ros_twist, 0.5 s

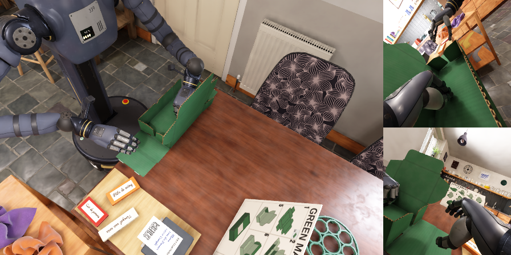R 473 -205 842, 56 37 -74, 78 8 62, 64, tips 15 7 125, 21 86 125, 4 87 125, -13 87 122, -27 87 110. L 507 46 766, 12 -18 -98, -19 96 -20, 0, tips 13 -47 122, 22 -48 125, 4 -49 124, -13 -51 121, -27 -53 109. Base. Camera 864 -444 1612, -28 47 -84, 81 59 6

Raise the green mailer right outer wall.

right_twist: {linear: {x: -0.117, y: 0.074, z: -0.068}, angular: {x: -0.34, y: -0.54, z: -0.37}}
right_gripper: {position: 0.070}
right_thumb: {thumb_x: -0.001, thumb_y: -0.015, thumb_z: 0.000}
right_index: {index_x: 0.000, index_y: 0.014, index_z: 0.001}
right_middle: {middle_x: 0.000, middle_y: 0.007, middle_z: 0.000}
right_ring: {ring_x: 0.000, ring_y: 0.006, ring_z: 0.000}
right_little: {little_x: -0.001, little_y: 0.007, little_z: -0.002}
left_twist: {linear: {x: 0.000, y: 0.000, z: 0.000}, angular: {x: 0.00, y: 0.00, z: 0.00}}
left_gripper: {position: 0.000}
left_thumb: {thumb_x: 0.000, thumb_y: 0.000, thumb_z: 0.000}
left_index: {index_x: 0.000, index_y: 0.000, index_z: 0.000}
left_middle: {middle_x: 0.000, middle_y: 0.000, middle_z: 0.000}
left_ring: {ring_x: 0.000, ring_y: 0.000, ring_z: 0.000}
left_little: {little_x: 0.000, little_y: 0.000, little_z: 0.000}
cmd_vel: {linear: {x: 0.000, y: 0.000}, angular: {z: 0.000}}
